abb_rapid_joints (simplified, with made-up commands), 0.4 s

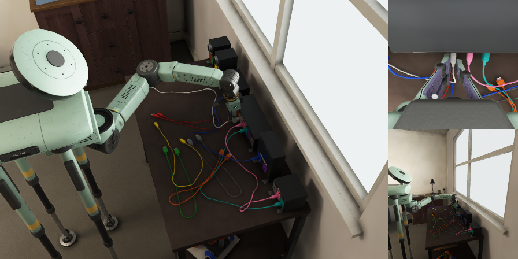R joints -47 98 82 88 87 92 141, 812 21 65, 13 0 -99, -5 -100 0, 11. Torso joints 542. Base. Camera 276 -1103 1483, 19 61 -77, 95 -33 -3
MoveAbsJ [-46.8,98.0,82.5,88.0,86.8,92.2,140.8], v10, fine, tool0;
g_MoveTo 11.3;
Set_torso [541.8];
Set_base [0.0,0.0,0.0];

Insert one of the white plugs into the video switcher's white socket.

MoveAbsJ [-45.8,97.8,82.8,86.3,88.0,90.9,141.3], v20, fine, tool0;
g_MoveTo 0.5;
Set_base [0.1,0.0,0.0];
